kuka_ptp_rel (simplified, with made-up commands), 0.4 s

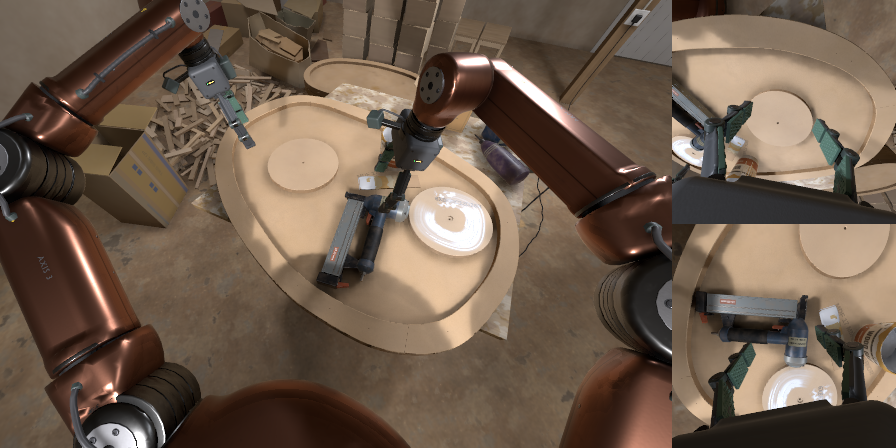R joints 136 35 -100 56 -47 82 -71, 712 98 175, -1 23 -97, 90 44 10, 104. L joints 133 88 -98 75 120 -95 -28, 723 488 194, 10 -20 -97, 70 71 -7, 104. Torso joints 100. Camera 312 30 647, 47 22 -85, 43 -90 0

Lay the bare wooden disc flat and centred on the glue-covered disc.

R: PTP_REL {A1 -1.04, A2 -12.12, A3 -1.07, A4 -15.66, A5 2.84, A6 -1.11, A7 13.32}
R: GRIP(96.2)
L: PTP_REL {A1 -7.50, A2 -7.22, A3 3.22, A4 -15.10, A5 2.30, A6 -0.07, A7 -19.41}
L: GRIP(97.0)
